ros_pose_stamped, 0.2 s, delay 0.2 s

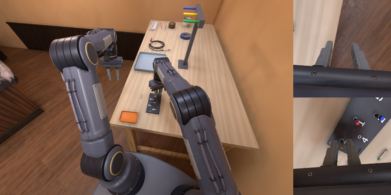R 517 171 37, 0 0 -100, -76 65 0, 16. L 449 427 133, -25 -10 -96, -37 93 0, 36. Camera 42 34 626, 56 26 -79, 41 -91 0
right_pose: {position: {x: 0.5169, y: 0.1707, z: 0.0368}, orientation: {x: -0.418, y: 0.908, z: 0.000, w: 0.000}}
right_gripper: {position: 0.0160}
left_pose: {position: {x: 0.4487, y: 0.4273, z: 0.1330}, orientation: {x: 0.188, y: -0.973, z: 0.025, w: 0.133}}
left_gripper: {position: 0.0357}

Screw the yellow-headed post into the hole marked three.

right_pose: {position: {x: 0.5176, y: 0.1707, z: 0.0371}, orientation: {x: -0.759, y: 0.651, z: -0.001, w: -0.001}}
